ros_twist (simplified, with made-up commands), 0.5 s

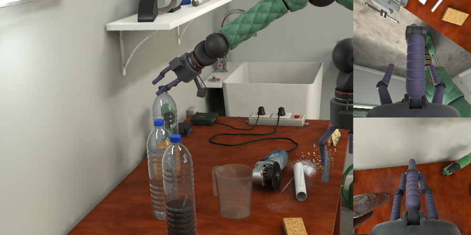R 537 -816 345, 41 -71 -57, -60 -68 41, 35. L 567 -60 295, 0 0 -100, 0 -100 0, 102. Camera 1608 705 795, -57 -77 -29, -79 61 -6

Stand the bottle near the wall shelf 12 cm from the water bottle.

right_twist: {linear: {x: 0.068, y: 0.155, z: -0.045}, angular: {x: 0.00, y: 0.01, z: 0.21}}
right_gripper: {position: 0.000}
left_twist: {linear: {x: 0.000, y: 0.000, z: 0.000}, angular: {x: 0.00, y: 0.00, z: 0.00}}
left_gripper: {position: 0.102}
